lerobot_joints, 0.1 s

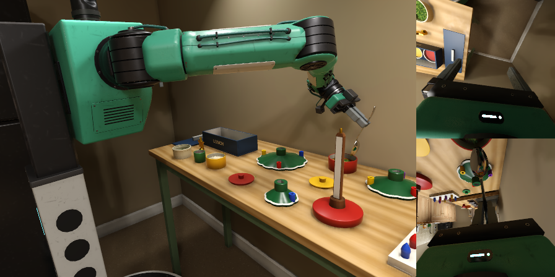R joints 91 41 -110 70 -123 101 -55, 699 -508 179, -6 -75 -66, 100 -8 0, 9. L joints 128 78 -116 104 100 -98 26, 499 498 330, 0 0 -100, 0 100 0, 110. Torso joints 686. Base. Camera -183 -828 393, 59 77 -27, 78 -63 -9
{"right_j1.pos": 91.2, "right_j2.pos": 41.1, "right_j3.pos": -109.5, "right_j4.pos": 70.0, "right_j5.pos": -123.1, "right_j6.pos": 100.5, "right_j7.pos": -55.5, "right_grip.pos": 8, "left_j1.pos": 127.5, "left_j2.pos": 77.8, "left_j3.pos": -116.1, "left_j4.pos": 104.4, "left_j5.pos": 100.0, "left_j6.pos": -98.4, "left_j7.pos": 25.6, "left_grip.pos": 100, "t1.pos": 686.5, "forward.pos": 0.0, "left.pos": 0.0, "turn_left.pos": 0.0}

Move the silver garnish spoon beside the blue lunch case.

{"right_j1.pos": 91.4, "right_j2.pos": 40.2, "right_j3.pos": -107.2, "right_j4.pos": 70.5, "right_j5.pos": -120.2, "right_j6.pos": 101.4, "right_j7.pos": -54.4, "right_grip.pos": 0, "left_j1.pos": 127.5, "left_j2.pos": 77.8, "left_j3.pos": -116.1, "left_j4.pos": 104.3, "left_j5.pos": 100.0, "left_j6.pos": -98.4, "left_j7.pos": 25.5, "left_grip.pos": 100, "t1.pos": 686.5, "forward.pos": 0.0, "left.pos": 0.0, "turn_left.pos": 0.0}
